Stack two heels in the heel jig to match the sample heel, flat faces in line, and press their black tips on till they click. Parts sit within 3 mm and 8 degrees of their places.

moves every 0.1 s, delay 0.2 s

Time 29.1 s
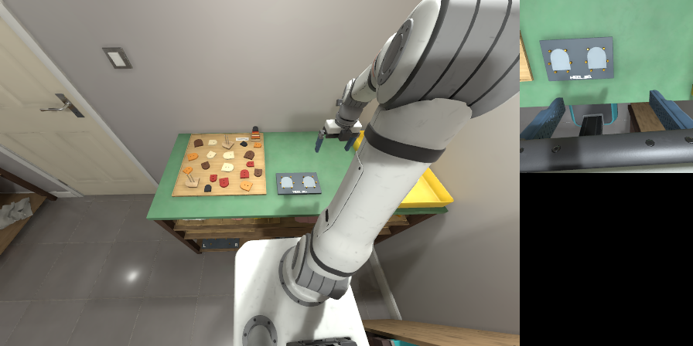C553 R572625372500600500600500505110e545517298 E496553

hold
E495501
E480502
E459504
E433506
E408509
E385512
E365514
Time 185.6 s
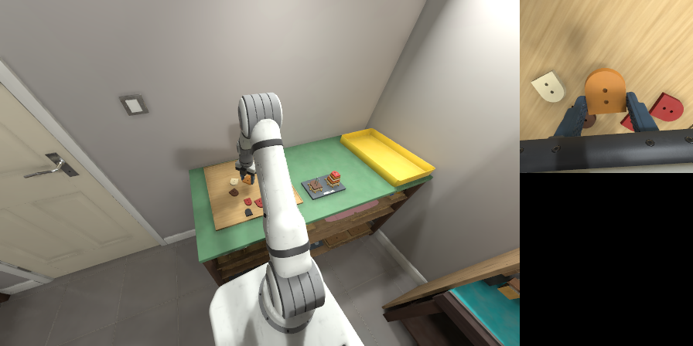C545 R487676412500600500590500455051e499550351 E475545

R555491502500483499500
R555490502500483499500
R555490501500484499500
R555491501500484499500
R555491501500484500500
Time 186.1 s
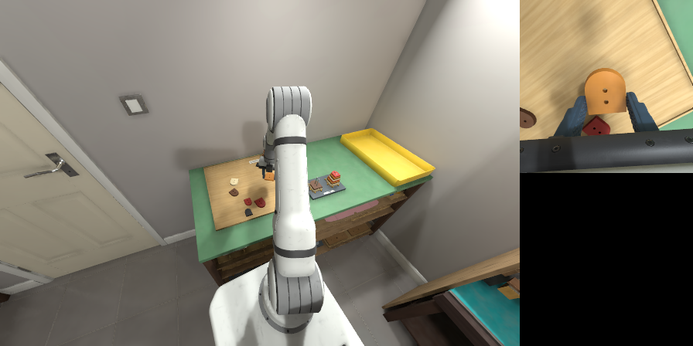C545 R517671413500600500599500485051e516545349 E475545

R555490501500484500500
R555490501500483499500
R555491501500483499500
R555491502500485499500
R553493502500488500500
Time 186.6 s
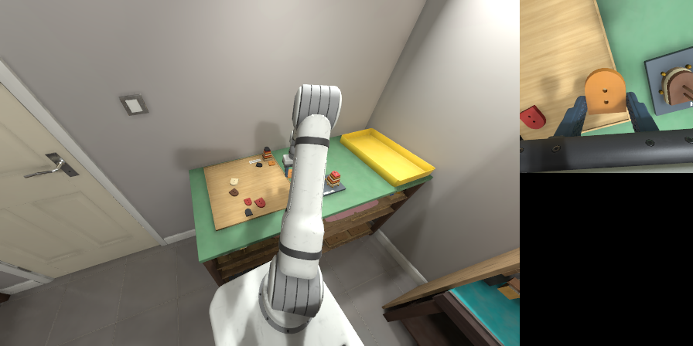C545 R546666413500600500599500515051e531544347 E475545

R549495501500491500500
R541499501500494499500
R532502501
R522504500
R514503500500500500500
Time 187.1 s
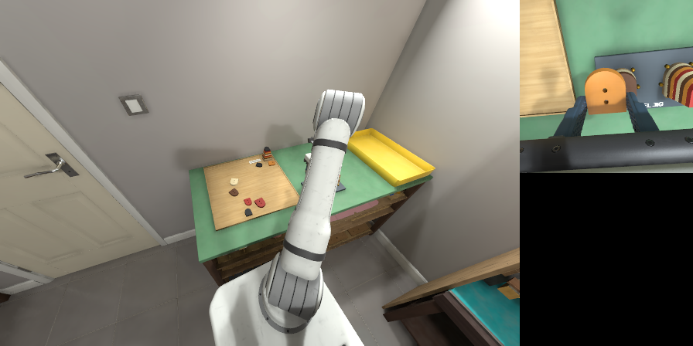C545 R572664413500600500594500533051e544547346 E475545

R506502500
hold
R500500500
hold
hold
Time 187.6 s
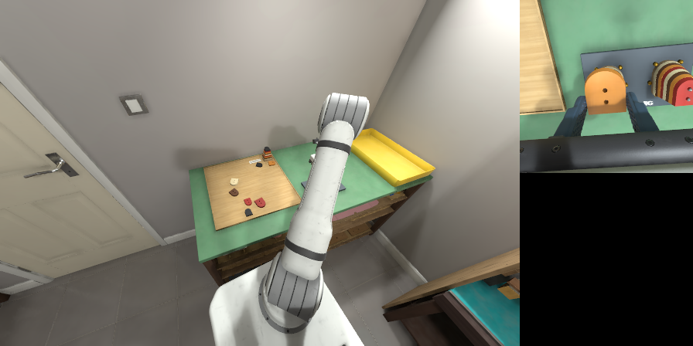C545 R577665414500600500594500533051e548549347 E475545

R502500497
R504500494
R506501491
R506503490
R505505492
R503505494
